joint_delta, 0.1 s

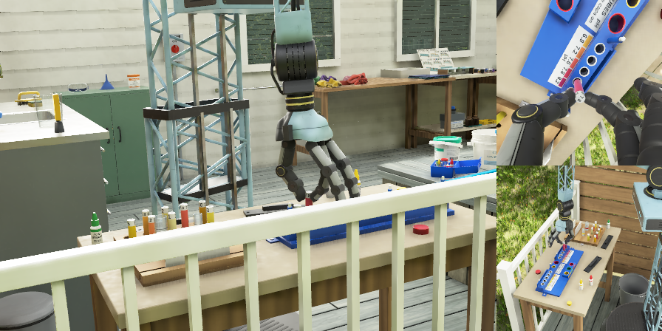R joints 29 68 3 108 21 1 -60, 570 -238 109, 6 2 -100, 98 20 6, 10, tips 0 -17 175, 30 94 176, 0 16 177, -30 95 176. Torso joints 879. Camera 1372 -1141 432, -72 66 -21, 68 73 -5

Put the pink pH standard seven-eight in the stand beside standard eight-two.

R502515502490498494500490t500509496i500500500m500485494r500500500
